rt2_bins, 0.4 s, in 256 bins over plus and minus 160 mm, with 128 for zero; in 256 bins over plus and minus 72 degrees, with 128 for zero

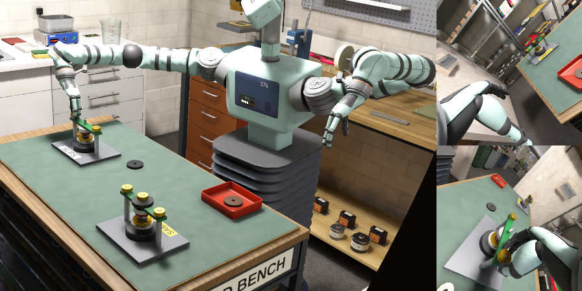R 554 -417 128, 0 -1 -100, 38 93 -1, 23, tips 12 21 104, 20 57 106, 5 57 105. L 397 460 281, 0 0 -100, -100 0 0, 81, tips 13 10 103, 18 -89 104, 3 -90 105. Camera 1547 996 767, -72 -57 -40, -64 76 7

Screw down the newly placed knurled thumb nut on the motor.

0 128 128 128 128 128 48 238 129 138 125 127 123 126 128 124 126 128 128 128 128 128 128 0 128 128 128 128 128 128 128 128 128
